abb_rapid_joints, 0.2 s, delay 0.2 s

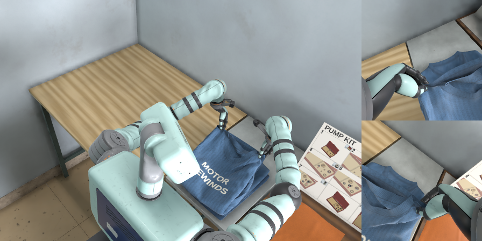R joints 85 21 -56 52 102 -104 89, 595 -17 163, -46 19 -87, 87 -11 -48, 1, tips 10 35 103, 14 47 104, 4 49 104. L joints 61 30 -16 70 92 -128 93, 594 192 163, -40 -37 -84, -83 -23 50, 0, tips 12 -39 102, 20 -45 105, 3 -48 103. Torso joints 259. Base. Camera -264 -387 1174, 52 50 -69, 73 -69 5
T_ROB_R: MoveAbsJ [84.7,20.8,-56.4,52.3,101.6,-103.7,88.8], vmax, fine, tool0;
T_ROB_R: g_MoveTo 0.5;
T_ROB_R: Set_thumb [10.0,35.1,102.9];
T_ROB_R: Set_index [13.9,47.5,104.4];
T_ROB_R: Set_middle [3.8,49.1,104.2];
T_ROB_L: MoveAbsJ [60.7,29.7,-15.6,69.9,91.8,-128.1,92.9], vmax, fine, tool0;
T_ROB_L: g_MoveTo 0.0;
T_ROB_L: Set_thumb [11.8,-38.8,102.3];
T_ROB_L: Set_index [20.3,-44.9,104.6];
T_ROB_L: Set_middle [3.0,-47.6,103.4];
Set_torso [259.0];
Set_base [0.0,0.0,0.0];

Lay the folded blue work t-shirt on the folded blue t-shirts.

T_ROB_R: MoveAbsJ [84.5,18.3,-56.7,47.0,99.1,-101.1,85.2], vmax, fine, tool0;
T_ROB_R: g_MoveTo 0.0;
T_ROB_R: Set_thumb [15.8,57.0,92.0];
T_ROB_R: Set_index [16.1,31.8,97.5];
T_ROB_R: Set_middle [3.5,42.6,101.5];
T_ROB_L: MoveAbsJ [61.0,28.4,-16.5,66.5,87.3,-124.6,89.8], vmax, fine, tool0;
T_ROB_L: Set_thumb [15.7,-58.6,91.4];
T_ROB_L: Set_index [16.3,-30.7,97.7];
T_ROB_L: Set_middle [3.6,-42.9,101.3];
Set_base [0.2,0.0,0.0];
